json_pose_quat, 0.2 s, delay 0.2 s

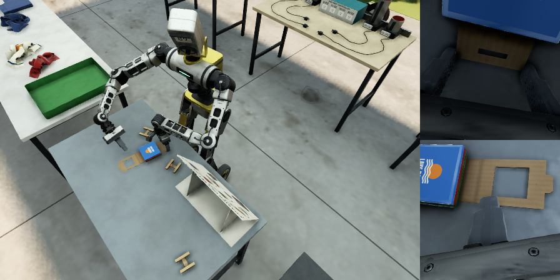R 539 -98 59, 2 72 -69, 100 -2 0, 0. L 357 27 13, -2 1 -100, -32 -95 0, 79. Base. Camera 902 823 1256, -47 -39 -79, -63 78 0
{"right": {"position": [0.539, -0.098, 0.059], "rotation": [0.275, -0.659, -0.642, -0.280], "gripper": 0.000}, "left": {"position": [0.357, 0.027, 0.013], "rotation": [0.003, -0.987, 0.160, 0.011], "gripper": 0.079}, "base": [0.000, 0.000, 0.000]}

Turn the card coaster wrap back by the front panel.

{"left": {"position": [0.331, 0.021, 0.014], "rotation": [0.002, -0.997, 0.074, 0.011], "gripper": 0.074}}
